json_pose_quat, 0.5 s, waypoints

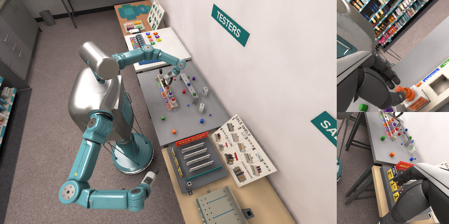R 280 -484 188, 0 0 -100, 51 86 0, 96, tips 15 -12 123, 21 106 124, 4 106 125. L 440 300 133, -6 -2 -100, 97 23 -6, 17, tips 16 -28 124, 21 -59 125, 4 -59 125. Base. Camera 380 -660 1114, 3 56 -83, 100 -9 -2
{"right": {"position": [0.280, -0.484, 0.188], "rotation": [0.000, 0.262, 0.965, -0.001], "gripper": 0.096, "thumb": [0.015, -0.012, 0.123], "index": [0.021, 0.106, 0.124], "middle": [0.004, 0.106, 0.125]}, "left": {"position": [0.440, 0.300, 0.133], "rotation": [0.019, -0.619, -0.785, 0.026], "gripper": 0.017, "thumb": [0.016, -0.028, 0.124], "index": [0.021, -0.059, 0.125], "middle": [0.004, -0.059, 0.125]}, "base": [0.000, 0.000, 0.000]}

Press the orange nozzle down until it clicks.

{"right": {"rotation": [0.000, 0.262, 0.965, 0.000]}, "left": {"gripper": 0.039, "thumb": [0.016, -0.020, 0.124], "index": [0.024, -0.074, 0.125], "middle": [0.007, -0.075, 0.125]}}
